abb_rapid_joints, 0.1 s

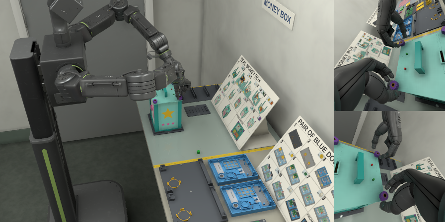R joints 108 39 -117 105 88 -38 19, 531 -74 199, -1 -2 -100, 65 76 -2, 28, tips 12 19 105, 20 59 106, 5 59 105, -9 33 52, -18 33 47. L joints 110 37 -119 106 86 -36 25, 529 67 199, 0 2 -100, -67 74 2, 28, tips 13 -19 104, 20 -59 105, 5 -60 106, -8 -34 52, -18 -33 47. Torso joints 739. Base. Camera 198 -1426 1092, 16 80 -58, 98 -21 -2
T_ROB_R: MoveAbsJ [108.2,38.9,-116.7,105.0,88.3,-37.6,19.1], vmax, fine, tool0;
T_ROB_R: g_MoveTo 27.5;
T_ROB_R: Set_thumb [11.8,18.9,104.6];
T_ROB_R: Set_index [19.8,59.0,105.5];
T_ROB_R: Set_middle [5.0,59.1,105.0];
T_ROB_R: Set_ring [-8.5,32.8,52.0];
T_ROB_R: Set_little [-18.4,32.9,46.7];
T_ROB_L: MoveAbsJ [110.4,37.1,-119.5,105.9,86.0,-35.9,24.5], vmax, fine, tool0;
T_ROB_L: g_MoveTo 27.8;
T_ROB_L: Set_thumb [12.8,-19.0,104.3];
T_ROB_L: Set_index [20.5,-58.9,104.9];
T_ROB_L: Set_middle [4.8,-60.0,105.7];
T_ROB_L: Set_ring [-8.1,-34.4,51.8];
T_ROB_L: Set_little [-18.1,-33.1,46.7];
Set_torso [738.9];
Set_base [0.0,0.0,0.0];

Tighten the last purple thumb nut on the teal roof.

T_ROB_R: MoveAbsJ [95.7,38.9,-101.4,92.0,115.0,-50.5,-36.3], vmax, fine, tool0;
T_ROB_R: g_MoveTo 28.3;
T_ROB_R: Set_thumb [12.7,18.5,104.6];
T_ROB_R: Set_index [19.7,59.2,105.5];
T_ROB_R: Set_middle [4.9,59.2,105.0];
T_ROB_R: Set_ring [-8.6,33.2,53.5];
T_ROB_R: Set_little [-17.3,32.9,47.6];
T_ROB_L: MoveAbsJ [111.5,32.9,-119.4,111.8,62.3,-51.5,75.2], vmax, fine, tool0;
T_ROB_L: g_MoveTo 28.1;
T_ROB_L: Set_thumb [12.6,-18.4,104.6];
T_ROB_L: Set_index [20.4,-59.3,105.3];
T_ROB_L: Set_middle [4.8,-60.3,105.6];
T_ROB_L: Set_ring [-8.1,-34.5,53.2];
T_ROB_L: Set_little [-17.5,-32.7,48.5];
Set_torso [740.5];
